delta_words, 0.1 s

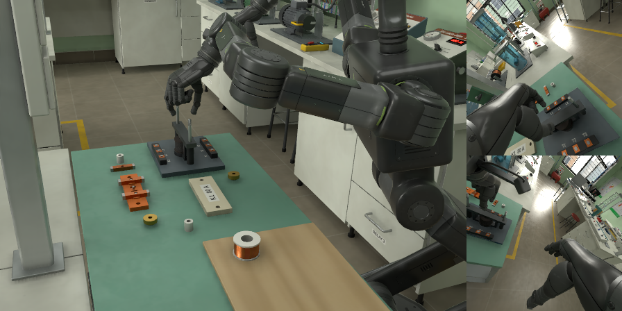R 20 337 1426, 0 100 0, -100 0 0, 96, tips 15 -12 123, 21 106 124, 4 106 125, -13 107 122, -28 104 102. L -116 423 1175, -2 100 -1, 94 3 33, 22, tips 15 -21 125, 15 -73 125, 6 -43 74, -10 -40 66, -22 -39 60. Base. Camera 556, 1 42 91, 100 -2 0

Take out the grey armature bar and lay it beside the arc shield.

R right 0 tipaway 0 L left 1 down 34 tipaway 0 open 1t500501500i500500500m500500500r500500500l500500500 B500500500
